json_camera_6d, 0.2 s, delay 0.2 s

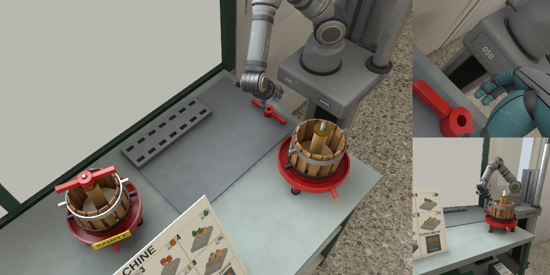R 216 -115 1270, 6 60 80, 72 -58 38, 50, tips 12 8 105, 20 70 105, 6 70 105. Base. Camera 1024, -6 -59 -80
{"arm": {"position": [0.216, -0.115, 1.270], "rotation": [-0.687, -0.557, 0.467, 0.724, -0.578, 0.377], "gripper": 0.050, "thumb": [0.012, 0.008, 0.105], "index": [0.020, 0.070, 0.105], "middle": [0.006, 0.070, 0.105]}, "base": [0.000, 0.000, 0.000]}

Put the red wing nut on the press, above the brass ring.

{"arm": {"position": [0.217, -0.095, 1.296], "rotation": [-0.688, -0.562, 0.460, 0.724, -0.577, 0.378], "gripper": 0.050, "thumb": [0.012, 0.008, 0.105], "index": [0.020, 0.070, 0.105], "middle": [0.006, 0.070, 0.105]}, "base": [0.000, 0.000, 0.000]}
